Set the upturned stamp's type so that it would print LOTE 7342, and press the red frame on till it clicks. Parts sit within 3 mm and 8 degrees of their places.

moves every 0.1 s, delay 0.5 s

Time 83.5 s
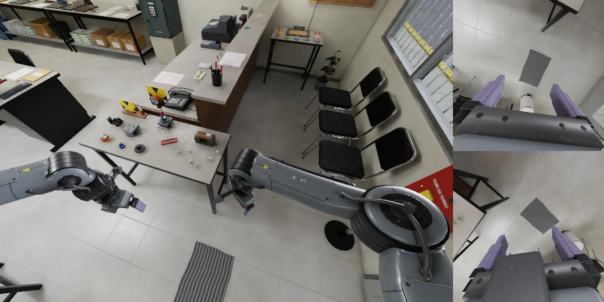C555 R512669304499600500558501418094e567573264 L405664298504600503599497486094e352562253 E518554

hold
B500502497
B498506491
B496512482
B495519472
B494525463
B492531455
B491535448
B491540441
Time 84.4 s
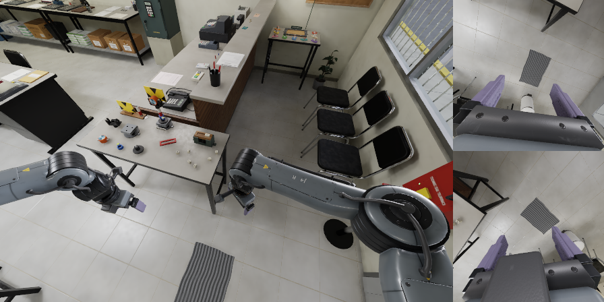C555 R512669304499600500558501418094e567573264 L405664298504600503599497486094e353562252 E518554

B490544435
B489547430
B489549426
B489552424
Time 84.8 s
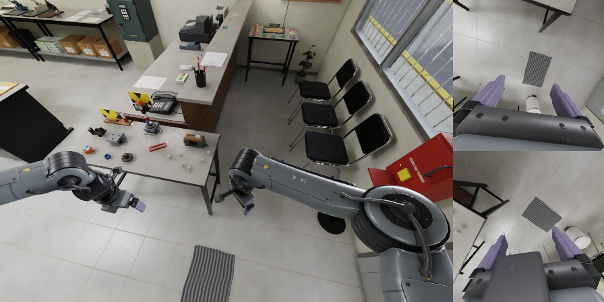C555 R512669304498600500558501418094e568573265 L405664298504600503599497486094e353562250 E518554

B489553422
B489553421
B489553422
B489552424
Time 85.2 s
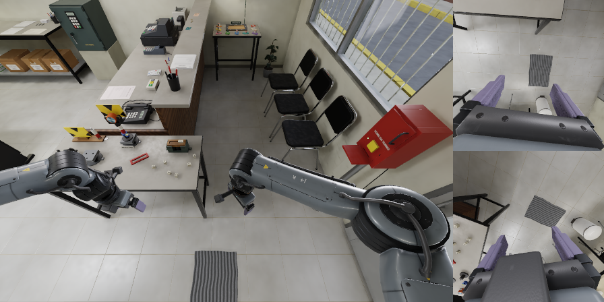C555 R512669304498600500558501418094e568573266 L405664298504600502599497486094e353562249 E518554

B489550426
B489547430
B490544435
B491540441
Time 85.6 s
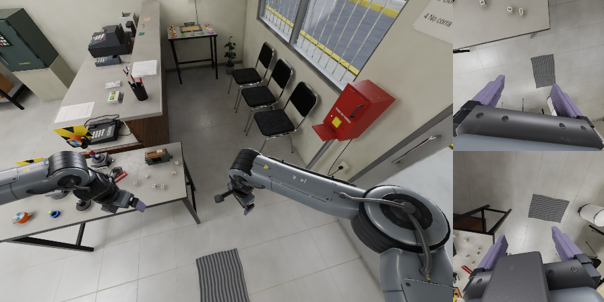C555 R511669304498600500558501418094e567573264 L405664298504600503599497486094e352562253 E518554

B492536447
B492530454
B493525462
B495519471
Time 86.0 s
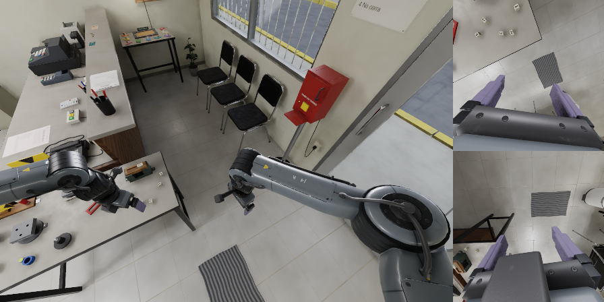C555 R511669304498600500558501418094e568573266 L405664298504600502599497486094e353562250 E518554

B497513480
B498507489
hold
hold
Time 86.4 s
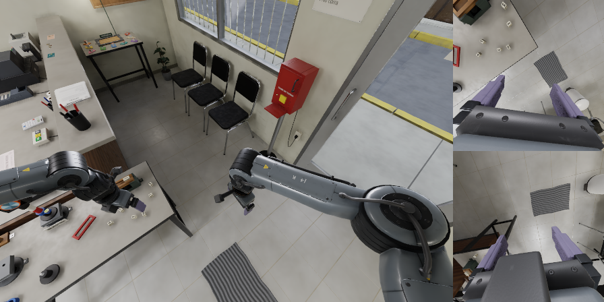C555 R511669304498600500558501418094e568573265 L405663298504600503599497486094e353562251 E518554

hold
hold
E501500
E514496
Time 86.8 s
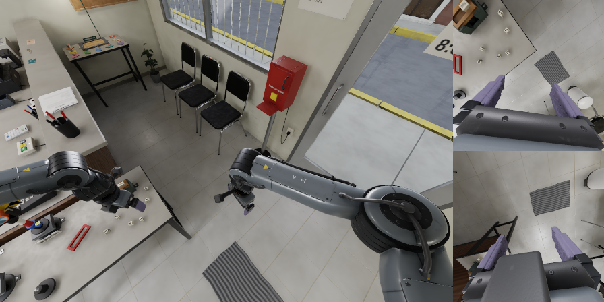C555 R511669304498600500558501418094e567573264 L405663298504600503599497486094e352562253 E518554

E541488
E575479
E606470
E627464
E636461
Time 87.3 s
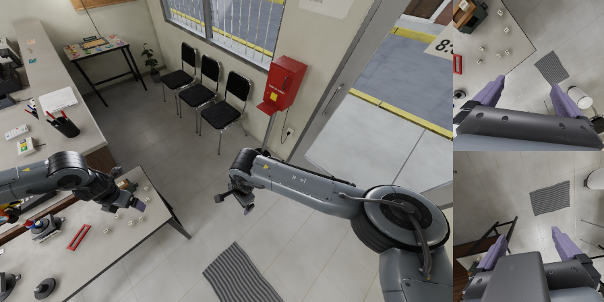C555 R512669304499600500558501418094e567573264 L405664298504600503599497486094e352562253 E518554

E632462
E614467
E585476
E550486
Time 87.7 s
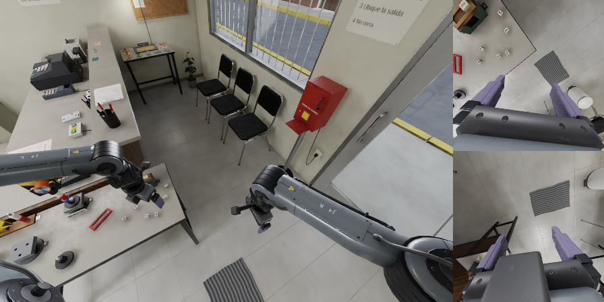C550 R531671297499600501534501406094e574575243 L427665320504600502592497460094e364564291 E534550

hold
hold
hold
hold
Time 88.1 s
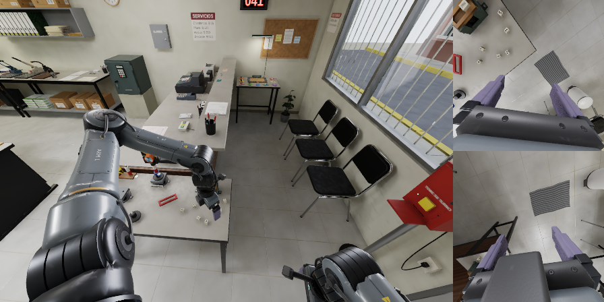C541 R563675266499600501477501403094e570579198 L488669342504600499555497416094e420567352 E567540

hold
hold
hold
L500500499
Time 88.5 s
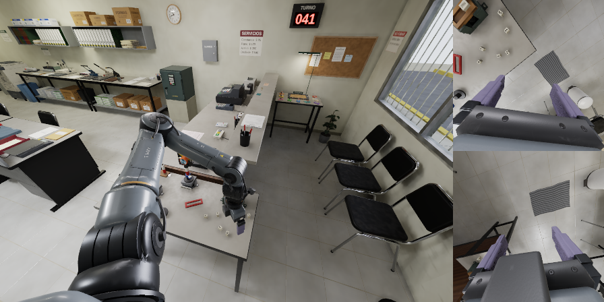C538 R569676254499600501461501408094e564580186 L508670342504600498540497408094e442568363 E577537

L501501498499500500500
L502501496498500500500
L503501495497501500500
L504502493496501500500
L505503490494501500500
L506503488493501500500
L507503487493501500500
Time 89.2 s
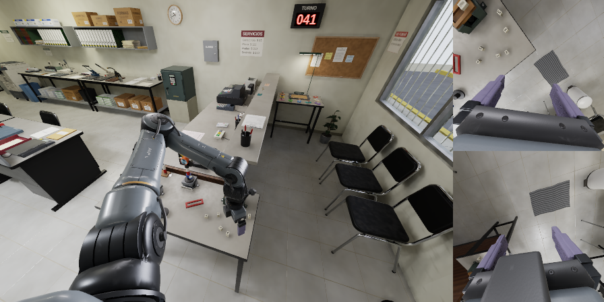C538 R569676254499600501460501408094e563580185 L509670341504600497539496408094e443569363 E577537

L507503486492501500500
L507502484490501499500
L508502482489502499500
L509501481488502499500
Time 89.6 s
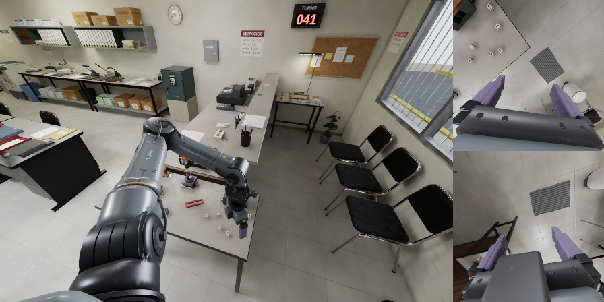C538 R569676254499600501460501408094e563580185 L510671338504600491538490408094e443572364 E577537

Re500500501 L510500479486501499500e500522499
L509499479485500498500e500525498
L509498478485500498500e497527496
L511495479484500497500e497527495
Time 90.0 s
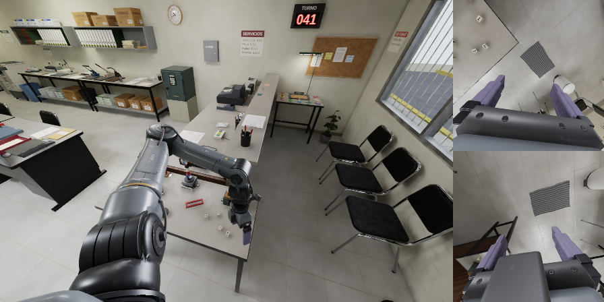C538 R569676254499600501460501408094e563580185 L514672331504597476536476410094e444578364 E577537

L510494479482500497500e497527494
L510492480481499496500e496527493
L511490482480497495500e494529491
L511487484479496495500e493530489
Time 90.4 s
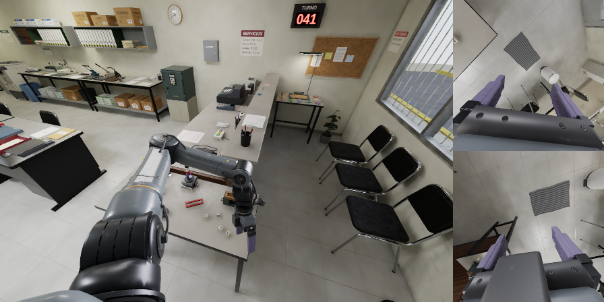C538 R569676254499600501460501408094e563579185 L518672321506589456534456417094e444588364 E577537

L512483487478495494500e492530487
L513480492477493493500e490530485
L514476497476490493500e489531482
L516472503476488493500e489532480
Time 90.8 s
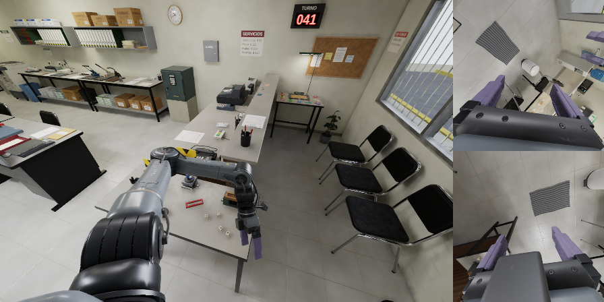C538 R569676254499600501460501408094e563579185 L522669313510576436532436430094e443600361 E577537

L517467510475486494500e489531478
L518461517474485495500e490531476
L518454525472484496500e493530474
L515449533470484497500e495530472
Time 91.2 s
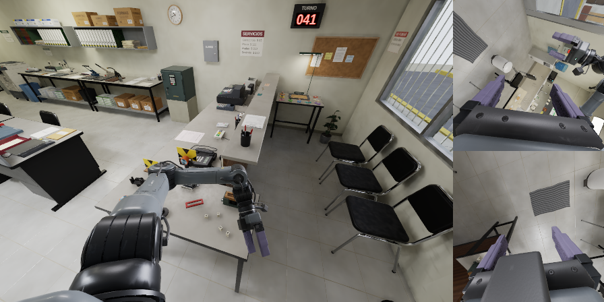C538 R569676254499600501460501408094e563579185 L528661307525544414529412463094e439613355 E577537

L509447540470486497500e497529471
L502448543469488498500e500528471
L494450545469491497500e503526471
L486453546470494495500e506524471
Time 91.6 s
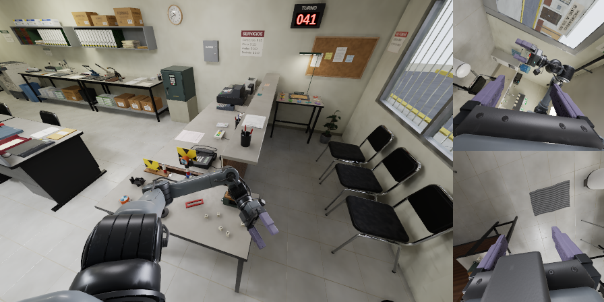C538 R569676254499600501460501408094e563579185 L536644313547506412525403506094e435627346 E577537

L478456548471495493500e509524469
L471458552472494489500e513524466
L466459556474490484500e520525463
L465458559478484480500e529524462
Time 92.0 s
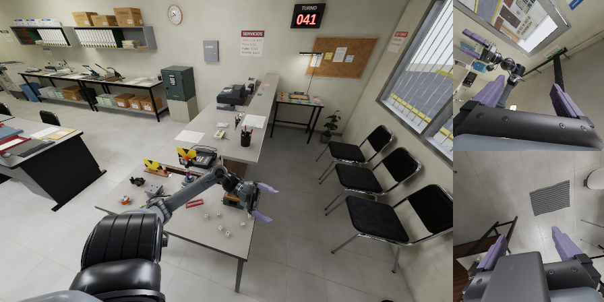C538 R569676254499600501460501408094e563579185 L538621331563466430516417554094e433640333 E577537

L468459556483478478500e536520466
L471462551487474478500e540514472
L470464547488471478500e542510477
L465466545487470478500e543506481
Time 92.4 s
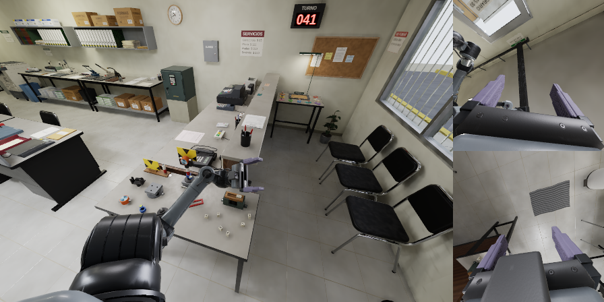C538 R569676254499600501460501408094e563579185 L527602354561433458499447585094e436650320 E577537

L457469542486470478500e545502484
L448474539484470476500e547498487
L439480535483471473500e551493490
L433486529483471471500e555487497
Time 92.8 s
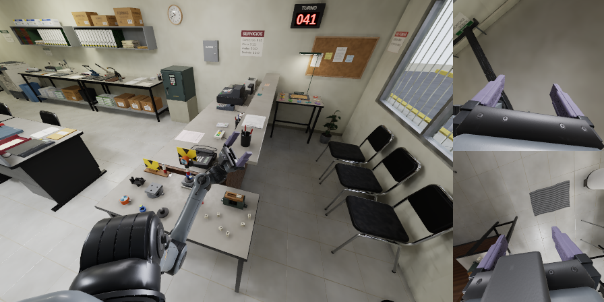C538 R569676254499600501460501408094e563579185 L513586378543410495456475586094e450658306 E577537

L433490522484473471500e555481504
L439492516486476472500e553475511
L446493512488478475500e550470517
L450495509488480476500
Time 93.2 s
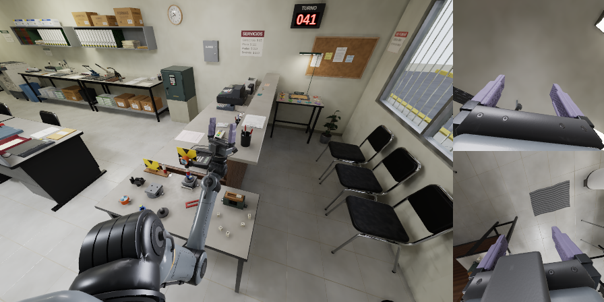C538 R569676254499600501460501408094e563579185 L492574396504404527420513558094e469659299 E577537

L452500506488482476500
L455505504488483477500
L458510502486484477500
L462516501485487476500e532454520
